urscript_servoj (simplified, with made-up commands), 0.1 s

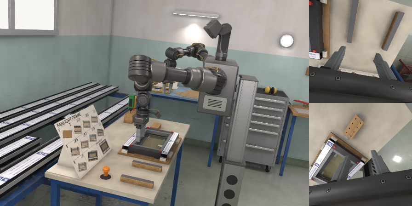R joints 125 66 -126 123 -80 10 3, 399 -441 1127, -1 0 -100, -64 -77 0, 50. L joints 102 37 -123 129 -64 -8 -6, 401 262 1018, 0 0 -100, 4 100 0, 69. Torso joints 874. Base. Camera 64 1695 1593, 19 -95 -25, -97 -22 11
right: servoj([2.1889, 1.1544, -2.2013, 2.1554, -1.3952, 0.1731, 0.0600])
right: rq_move(139)
left: servoj([1.7801, 0.6530, -2.1485, 2.2464, -1.1139, -0.1388, -0.0997])
left: rq_move(94)
set_torso([0.874])
set_base([0.000, 0.000, 0.0000])

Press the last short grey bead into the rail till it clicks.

halt
